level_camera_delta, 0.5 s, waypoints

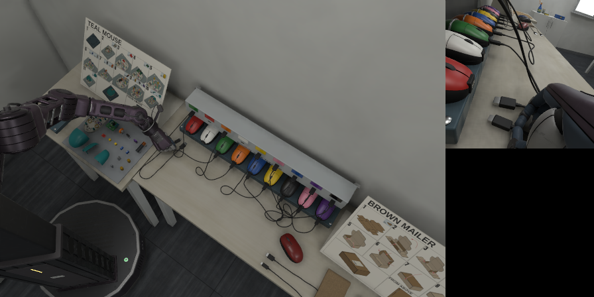R -173 1295 640, 36 91 20, 50 0 -87, 0, tips 15 32 91, 16 43 92, 6 36 57, -9 34 51, -18 34 46. Base. Camera 1293, 2 90 43, 100 -2 0

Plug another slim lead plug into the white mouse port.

R494471486t500503498i501496498m500501498r500501498l500500499 B500500500
